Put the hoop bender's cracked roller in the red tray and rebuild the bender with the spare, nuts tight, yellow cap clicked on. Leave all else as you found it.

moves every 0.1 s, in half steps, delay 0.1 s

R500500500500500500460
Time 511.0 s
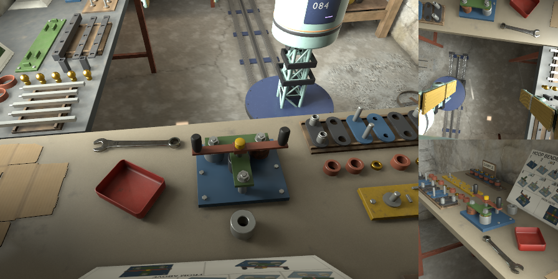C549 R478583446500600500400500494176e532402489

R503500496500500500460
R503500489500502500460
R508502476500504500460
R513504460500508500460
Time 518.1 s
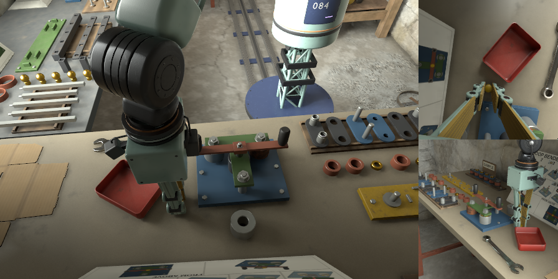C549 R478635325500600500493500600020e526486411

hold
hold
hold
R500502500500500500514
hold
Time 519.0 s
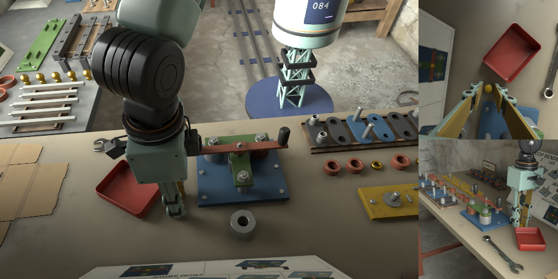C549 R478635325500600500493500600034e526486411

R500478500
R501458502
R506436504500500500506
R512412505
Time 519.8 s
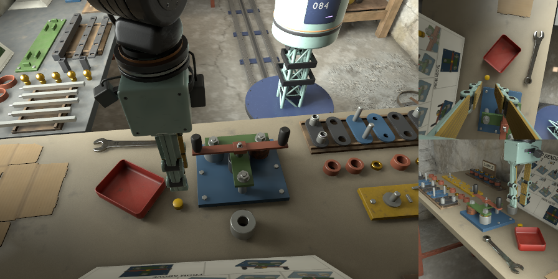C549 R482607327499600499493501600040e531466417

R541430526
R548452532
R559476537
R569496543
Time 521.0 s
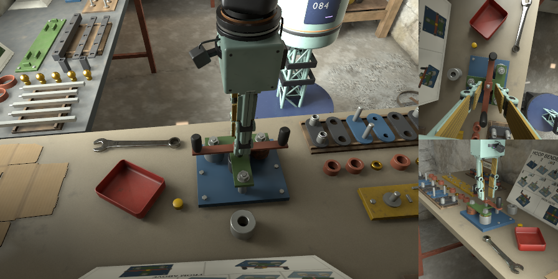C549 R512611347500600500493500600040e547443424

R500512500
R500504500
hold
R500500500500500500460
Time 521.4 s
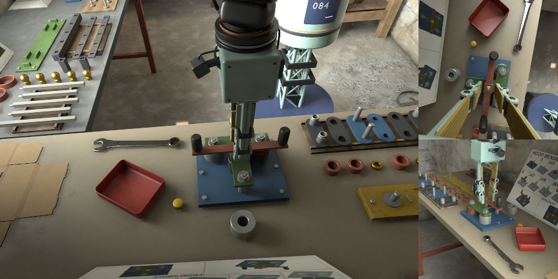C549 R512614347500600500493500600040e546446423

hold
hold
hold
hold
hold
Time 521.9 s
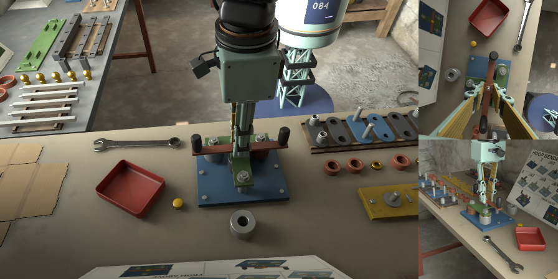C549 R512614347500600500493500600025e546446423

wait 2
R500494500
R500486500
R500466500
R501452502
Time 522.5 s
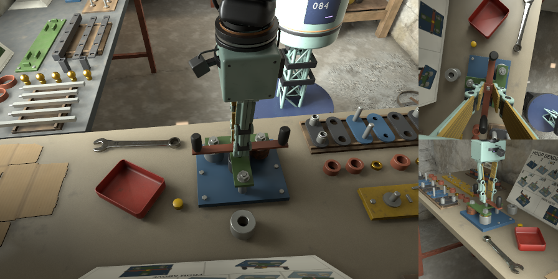C549 R512612347500600500493500600025e547444424

R499450512
R499462525
R500492552
R500520574
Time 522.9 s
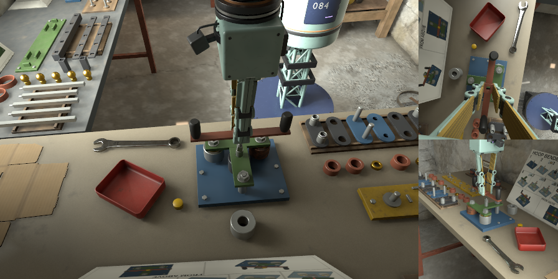C549 R512604351500600500493500600025e548437429

R500544588
R502552591
R502552582
R500550570
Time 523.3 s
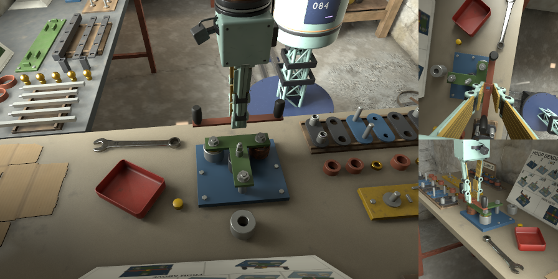C549 R512612367500600499493501600025e545434433

R501560546
R500574527
R501572511
R499556503
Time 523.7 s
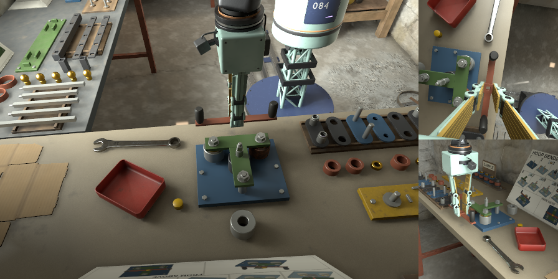C549 R512628378500600500493500600025e539442429

R500532500
R500518500
hold
R500500500
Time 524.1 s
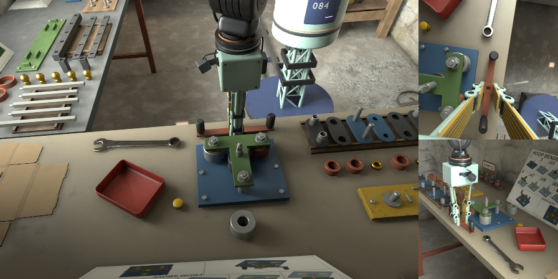C549 R512634378500600501493499600025e538446427

hold
hold
R500502500498500501511
hold
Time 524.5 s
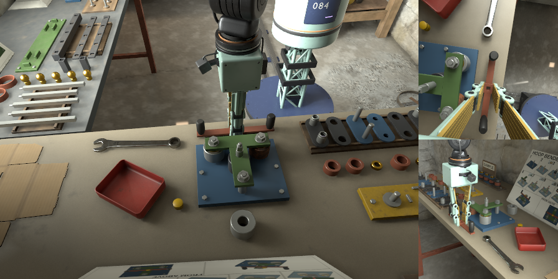C549 R512635378500600500493500600025e538446427

hold
hold
R500496500
R500490500
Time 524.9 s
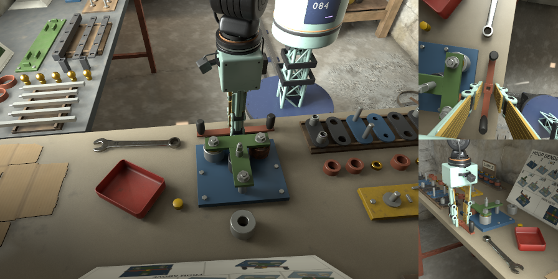C549 R512635378500600500493500600036e538445427

R500478500500502500500
R500462500
R502448499502520499496
R504438494502548499500
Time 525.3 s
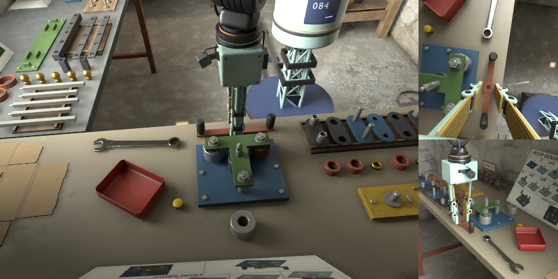C549 R512630378500600499494501600036e539442429

R510440484500568500500
R518446473500574500500
R524456463502576499500
R528464454502576499500
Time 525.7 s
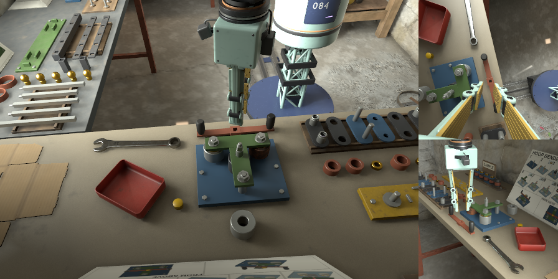C549 R514617375499600499537501593032e544434433

R530472453502576499500
R533478450499574498500
R531488450499572498500
R529502456500568500500
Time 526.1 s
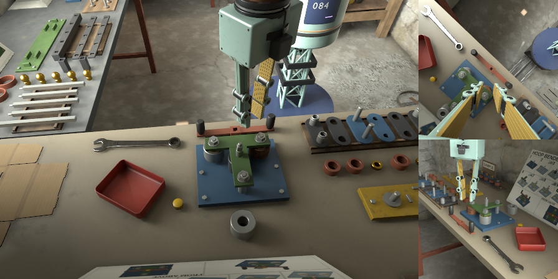C549 R521610364500600500585500552032e552434430

R521520467498560501500
R511536483497554499500
R502538495497538499500
R499528498497518499500
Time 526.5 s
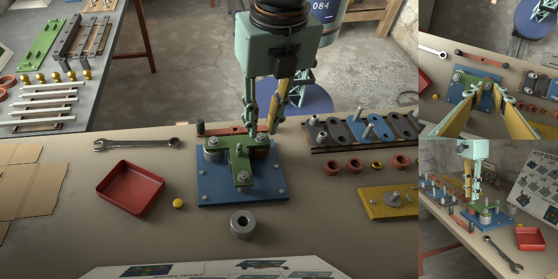C549 R525615358500600501599500511032e553439425

R500512500497504499468
hold
hold
hold
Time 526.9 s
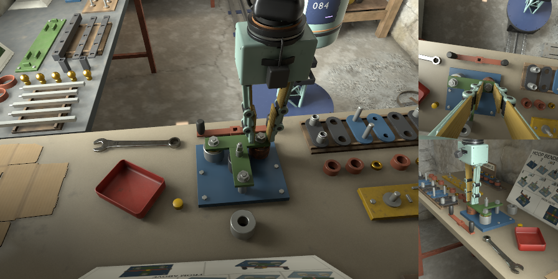C549 R525618358500600500600500507029e552440425

hold
hold
hold
hold
R500500500500466500500
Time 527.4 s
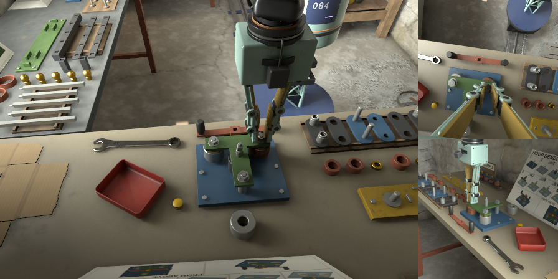C549 R525618358500600500600500507018e552440425

R500500500501432502500
R500500500500418500500
R500500500500418500500
R500500500500418500500
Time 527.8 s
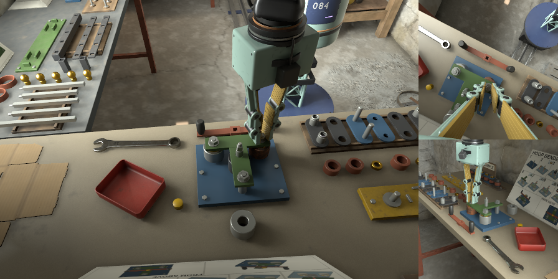C549 R525618358500600500589500546018e552440425

R500500500500418500500
R500500500500418500500
R500500500500418500500
R500500500498418501500
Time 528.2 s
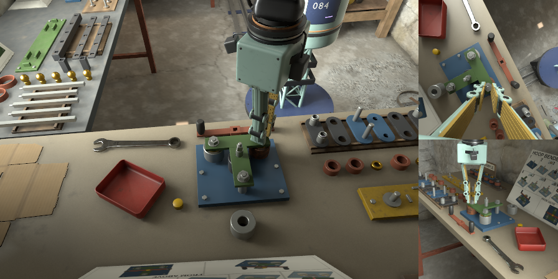C549 R525618358500600500546500589018e552440424

R500500500498418501500
R500500500500418500500
R500500500500418500500
R500500500500420500500
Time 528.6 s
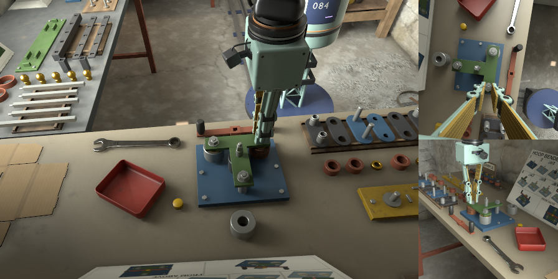C549 R525618358500600500479500598018e552440425

R500500500500418500500
R500500500500418500500
R500500500500418500500
R500500500500418500500
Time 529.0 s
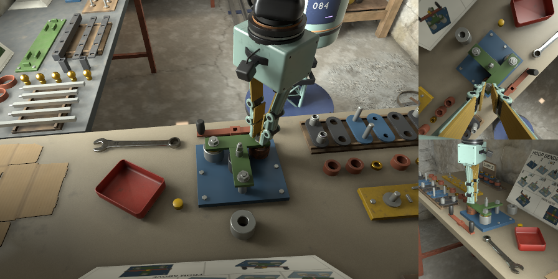C549 R525618358500600500432500573018e552440425

R500500500500418500500
R500500500500418500500
R500500500500418500500
R500500500500418500500
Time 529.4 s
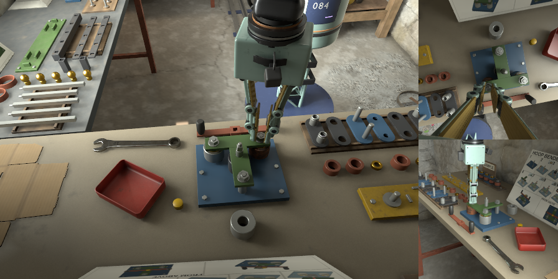C549 R525618358500600500402500520018e552440425

R500500500500418500500
R500500500500418500500
R500500500500418500500
R500500500500418500500
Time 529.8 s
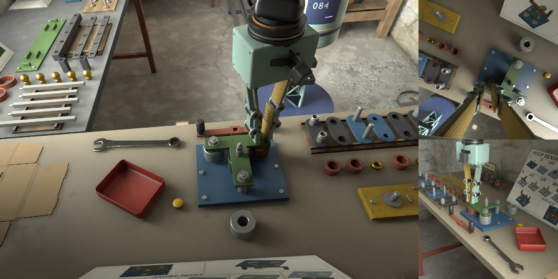C549 R525618358500600500409500459018e552440425

R500500500500420500500
R500500500500420500500
R500500500500418500500
R500500500500418500500
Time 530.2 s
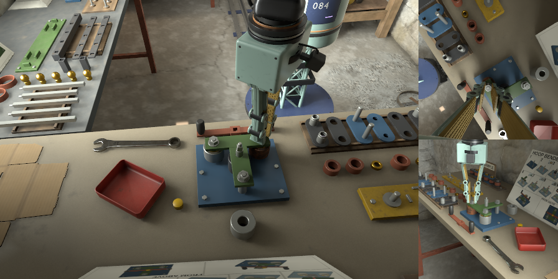C549 R525618358500600500449500414018e553440425

R500500500500418500500
R500500500500418500500
R500500500500418500500
R500500500500420500500
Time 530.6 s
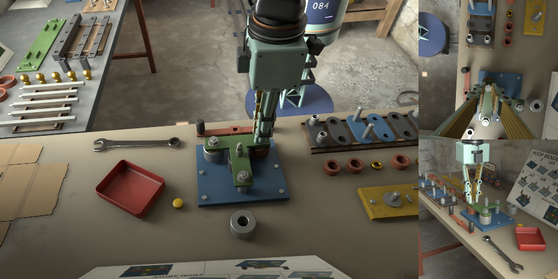C549 R525618358500600500508500400018e553440425

R500500500500418500500
R500500500500418500500
R500500500500418500510
R500500500500438500500
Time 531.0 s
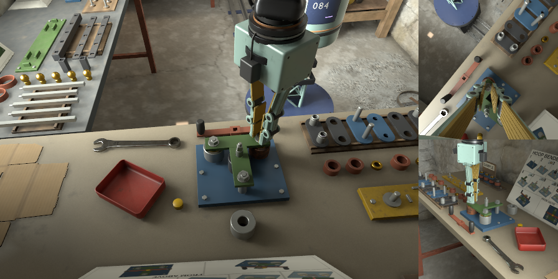C549 R525618358500600500564500423018e553440425

R500500500500470500500
R500500500500492500500
hold
hold
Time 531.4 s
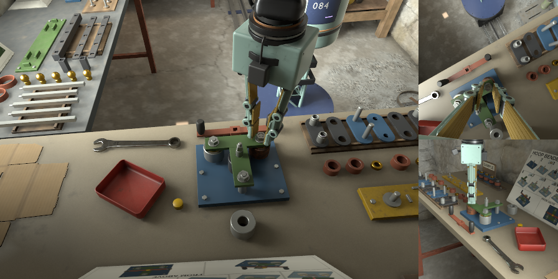C549 R525618358500600500584500445028e553440425

hold
hold
R500500500500534500500
R500500500500568500500
R500500500500582500500
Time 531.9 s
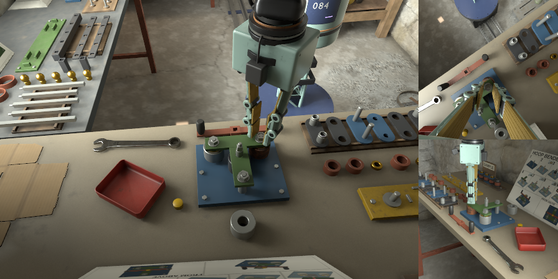C549 R525618358500600500573500432028e553440425

R500500500500584500500
R500500500500582500500
R500500500500582500500
R500500500500582500500
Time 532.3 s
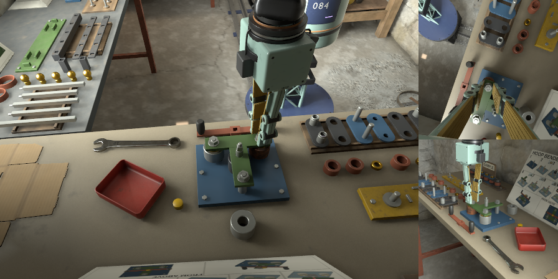C549 R525618358500600500520500402028e553440425

R500500500500582500500
R500500500500582500500
R500500500500582500500
R500500500500582500500
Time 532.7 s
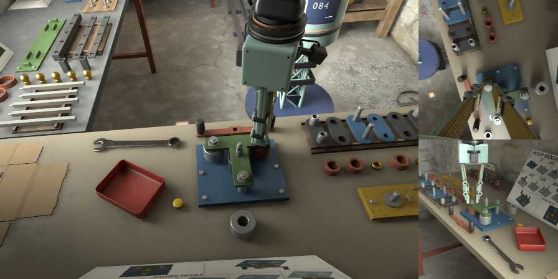C549 R525618358500600500459500409028e553440425

R500500500500582500500
R500500500500580500500
R500500500500582500500
R500500500500582500500
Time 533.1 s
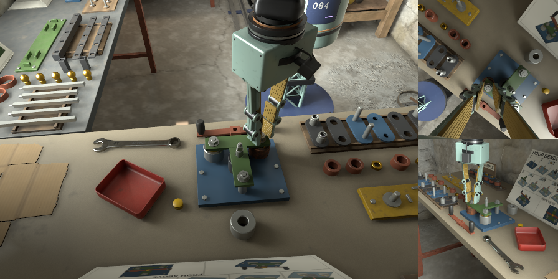C549 R525618358500600500414500449028e552440425

R500500500500582500500
R500500500500582500500
R500500500500582500500
R500500500500580500500
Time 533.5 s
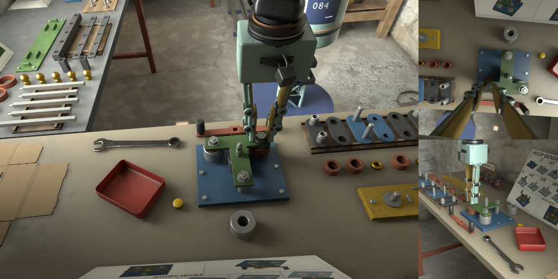C549 R525618358500600500401500516028e552440425

R500500500500580500500
R500500500500582500500
R500500500500582500500
R500500500500582500500
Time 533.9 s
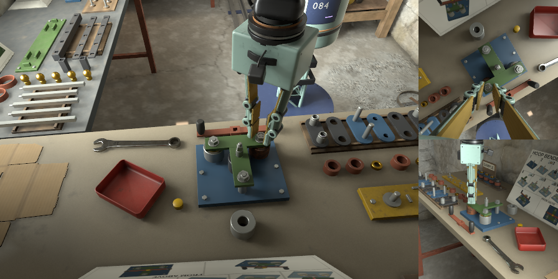C549 R525618358500600500423500564028e552440425

R500500500500582500500
R500500500500582500500
R500500500500582500500
R500500500500582500500
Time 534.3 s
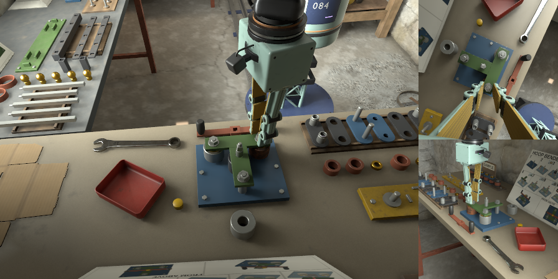C549 R525618358500600500475500597028e553440425

R500500500500582500500
R500500500500580500500
R500500500500580500500
R500500500500582500500
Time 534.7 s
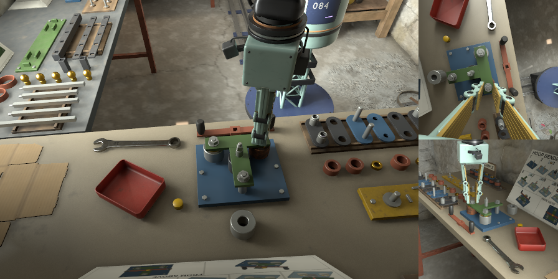C549 R525618358500600500535500594028e553440425

R500500500500582500500
R500500500500582500500
R500500500500572500472
R500500500500544500500
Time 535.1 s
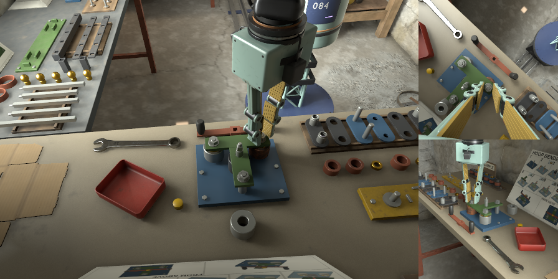C549 R525618358500600500583500556028e552440425

R500500500500516500500
hold
hold
hold
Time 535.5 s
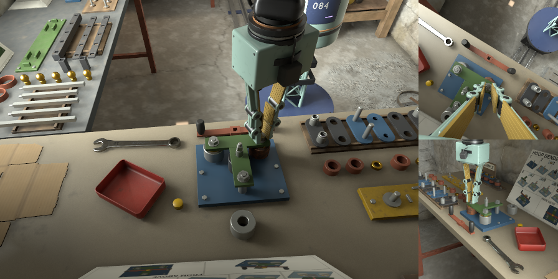C549 R525618358500600500589500545018e552440425

hold
R500500500500466500500
R500500500500432500500
R500500500500418500500
R500500500500418500500
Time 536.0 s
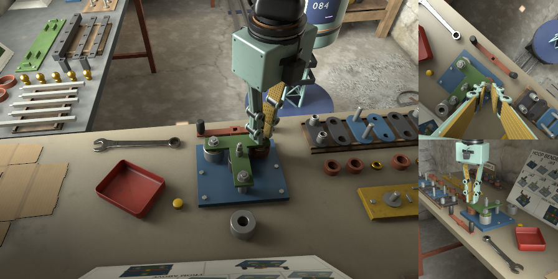C549 R525618358500600500570500571018e553440425

R500498500500418500500
R500498500500418500500
R500498500500418500500
R500498500500418500500
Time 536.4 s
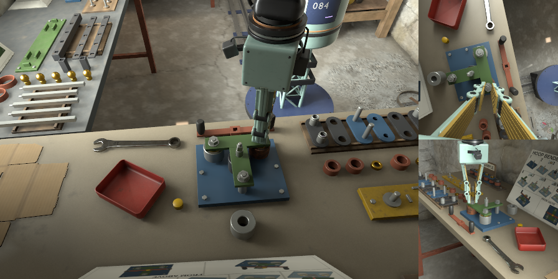C549 R525618358500600500523500597018e553440425

R500498500500418500500
R500498500500420500500
R500498500500420500500
R500498500500418500500
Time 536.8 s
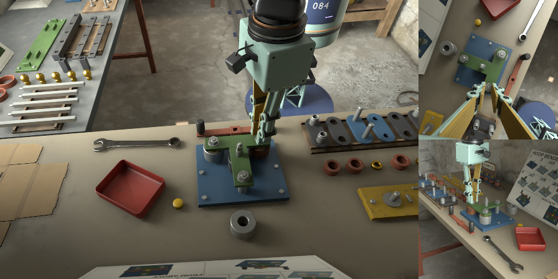C549 R525618358500600500456500590018e553440425

R500498500500416500500
R500498500500418500500
R501498502500418500500
R501498502500418500500
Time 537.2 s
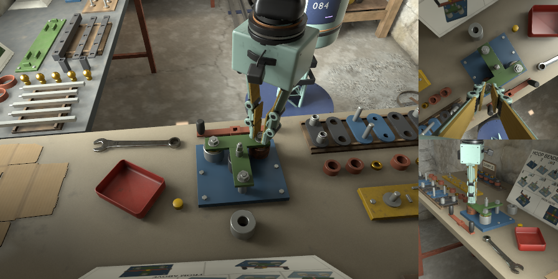C549 R525618358500600500416500554018e553439425

R501498502500418500500
R500498500500420500500
R500498500500418500500
R500498500500418500500
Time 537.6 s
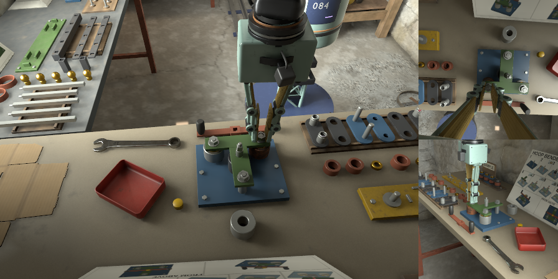C549 R525617358500600500400500495018e553439425

R498498501500418500500
R498498501500420500500
R498498501500418500500
R500498500500418500500
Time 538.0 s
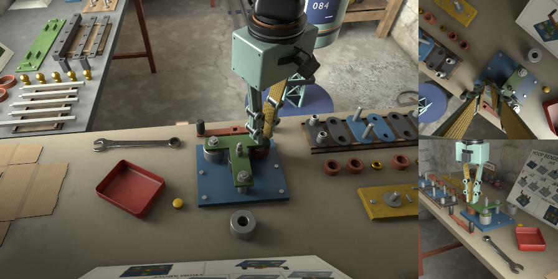C549 R525617358500600500426500433018e552439425

R500498500500418500500
R498498501500418500500
R498498501500418500500
R498498501500418500500
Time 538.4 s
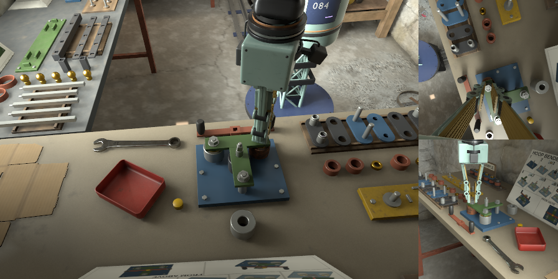C549 R525617358500600500471500404018e552439425

R498498501500418500500
R498498501498418501500
R498498501500418500500
R500498500500418500500
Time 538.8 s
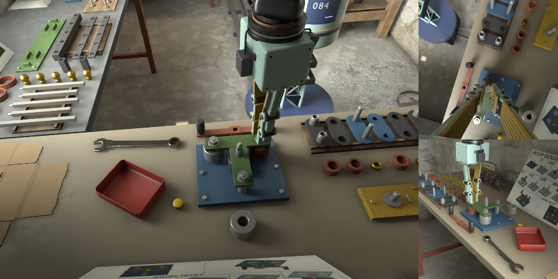C549 R525617358500600500532500405018e552439425

R500498500500418500500
R500498500498428501510
R498498501498456501500
R498498501500484500500
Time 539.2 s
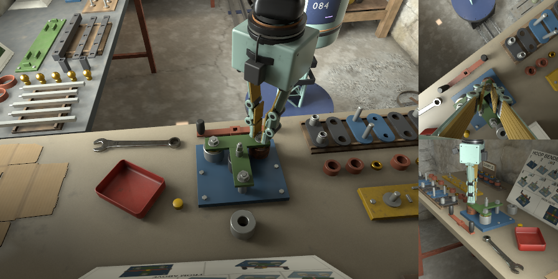C549 R525617358500600500580500440018e552439425

R500500500
hold
hold
hold
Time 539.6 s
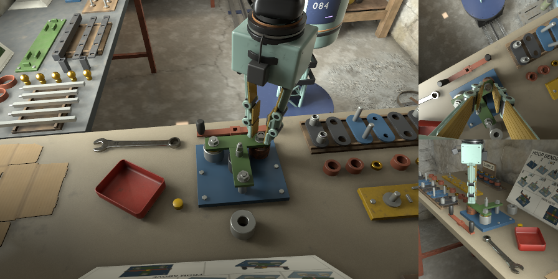C549 R525617358500600500584500445028e552439425

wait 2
R500500500500534500500
R500500500500568500500
R500500500500582500500
R500500500500584500500
